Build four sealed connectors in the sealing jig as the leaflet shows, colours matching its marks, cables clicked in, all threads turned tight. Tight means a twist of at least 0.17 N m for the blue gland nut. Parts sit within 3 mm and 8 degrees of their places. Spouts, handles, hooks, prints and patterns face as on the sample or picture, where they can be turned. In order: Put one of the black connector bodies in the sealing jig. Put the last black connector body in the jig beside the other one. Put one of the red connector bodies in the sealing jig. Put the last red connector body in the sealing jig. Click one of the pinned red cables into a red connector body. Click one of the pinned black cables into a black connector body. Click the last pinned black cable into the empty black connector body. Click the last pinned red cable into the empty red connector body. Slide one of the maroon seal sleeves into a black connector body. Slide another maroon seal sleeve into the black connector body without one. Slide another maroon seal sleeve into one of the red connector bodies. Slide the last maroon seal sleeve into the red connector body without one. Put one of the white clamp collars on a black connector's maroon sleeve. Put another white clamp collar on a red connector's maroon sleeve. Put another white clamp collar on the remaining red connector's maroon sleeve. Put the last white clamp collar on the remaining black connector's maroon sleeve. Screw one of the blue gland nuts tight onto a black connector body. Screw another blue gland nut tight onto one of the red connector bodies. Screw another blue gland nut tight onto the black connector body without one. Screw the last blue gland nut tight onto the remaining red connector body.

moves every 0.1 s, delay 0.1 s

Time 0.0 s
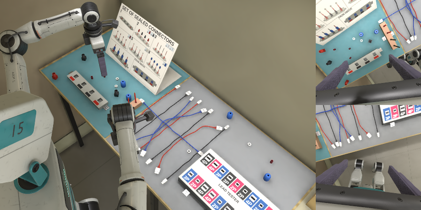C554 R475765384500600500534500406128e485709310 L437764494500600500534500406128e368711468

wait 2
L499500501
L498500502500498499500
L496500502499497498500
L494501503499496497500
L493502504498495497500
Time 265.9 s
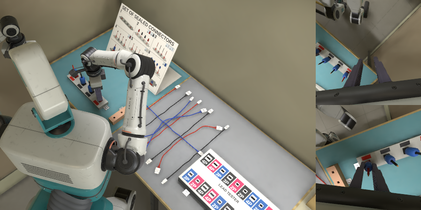C554 R431809483499600501504499600023e482708439 L362774486500600500400500491034e301734452

R500500499499535500500
R500500499499514500500
hold
hold
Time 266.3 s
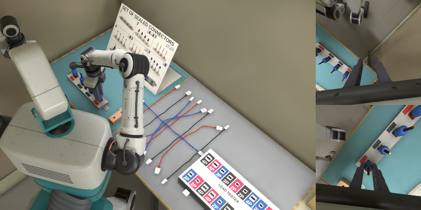C554 R431809483500600500525500597023e479706438 L362774486500600500400500491034e301734452

R500500499499500500510
hold
hold
hold
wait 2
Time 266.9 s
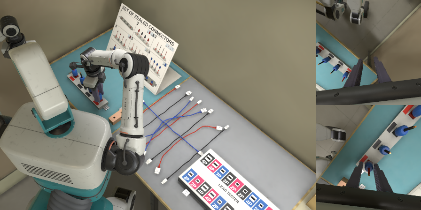C554 R431809483500600500525500597033e479706438 L362774486500600500400500491034e301734452

R500500501500499500500
R500500500500484500500
R500500500500466500500
R500500500500456500500
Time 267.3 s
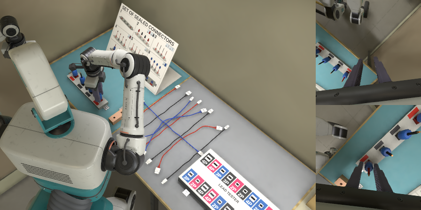C554 R431809483500600500492500600033e482708439 L362774486500600500400500491034e301734452

R500500500500454500500
R500500500500454500500
R500500500501455500500
R500500501501455500500
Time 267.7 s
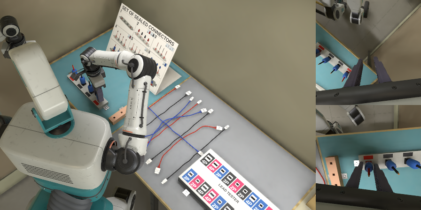C554 R431809483500600500430500571033e487713442 L362774486500600500400500491034e301734452

R500500500500454500500
R500500500500454500500
R500500500500456500500
R500500500500470500500
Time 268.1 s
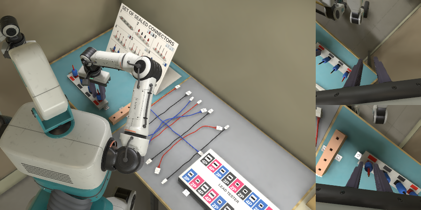C554 R431809483500600500401500513033e490718444 L362774486500600500400500491034e301734452

hold
R500500500500498500500
hold
R500500500500500500479
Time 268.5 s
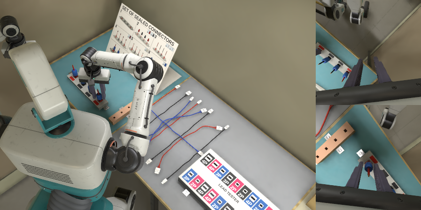C554 R431809483500600500400500508033e491719444 L362774486500600500400500491034e301734452

hold
hold
hold
R500500500500502500500
R500500500500516500500
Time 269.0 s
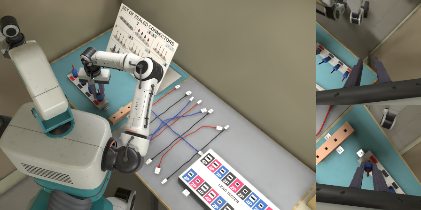C554 R431809483500600500400500509023e491719444 L362774486500600500400500491034e301734452

R500500500500535500500e493489496
R500500500500545500500
R500500500500548500500
R501500500500549500500
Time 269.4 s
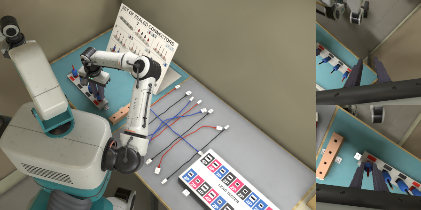C554 R430809483499600500423499563023e488714442 L362774486500600500400500491034e301734452

R501500500500548500500
R501500500499539499500
R501500500499528499500
R501500499500516499500
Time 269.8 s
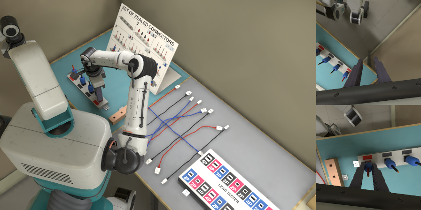C554 R430809483500600500467500595023e484711441 L362774486500600500400500491034e301734452

R501500499500507500500
hold
hold
R501500499499502499511
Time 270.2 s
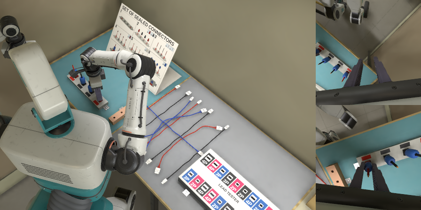C554 R430809483499600501472499596023e484710440 L362774486500600500400500491034e301734452

hold
hold
hold
R501500499500502500500
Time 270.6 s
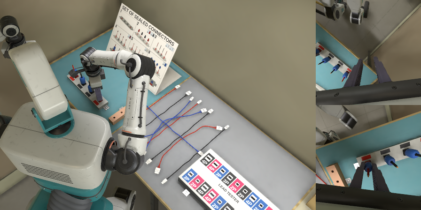C554 R431809483500600500472500596034e484711440 L362774486500600500400500491034e301734452

R500500500
R500495500
R500481501
R500467501
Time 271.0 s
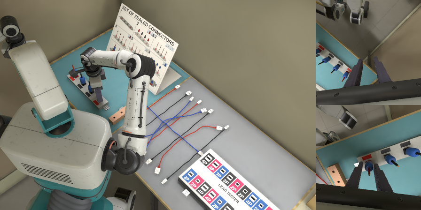C554 R431807483500600500474500596034e485709439 L362774486500600500400500491034e301734452

R500456500
R500455499
R500462500
R500474500
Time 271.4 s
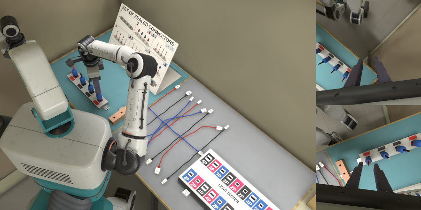C554 R431787483500600501474499596034e486703434 L362774486500600500400500491034e301734452

R500488500
R500497500
hold
hold
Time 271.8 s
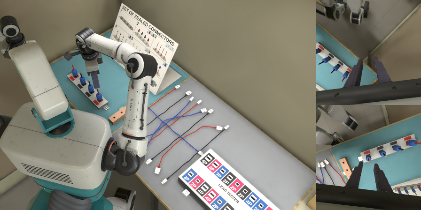C554 R431784483500600500474500596034e486702434 L362774486500600500400500491034e301734452

hold
hold
hold
hold
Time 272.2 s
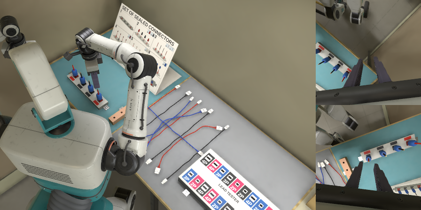C554 R431784483500600500474500596034e486702434 L362774486500600500400500491034e301734452

hold
hold
hold
hold
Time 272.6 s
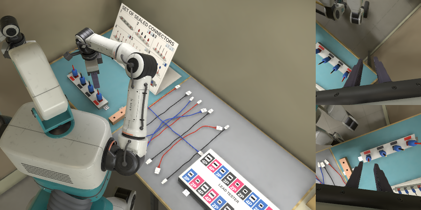C554 R431784483500600500474500596034e486702434 L362774486500600500400500491034e301734452

done
